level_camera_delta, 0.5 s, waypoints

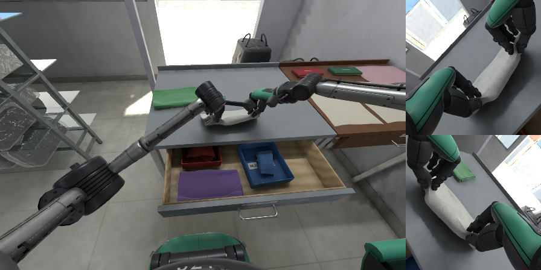R 207 398 448, -6 99 9, -53 -11 84, 3, tips 15 34 125, 20 51 126, 3 53 125, -12 47 121, -28 49 109. L 65 398 421, 4 99 12, -20 13 -97, 3, tips 17 -32 125, 23 -50 125, 4 -52 126, -12 -47 122, -27 -49 109. Base. Head -5 42. Camera 1266, 1 77 63, 100 -1 0

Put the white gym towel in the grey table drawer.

R490423484497503500497t503533486i499482492m501493497r500501501l500500500 L491423486496504501497t502467486i496517492m500509496r499500499l500500500 B500500500 E500501
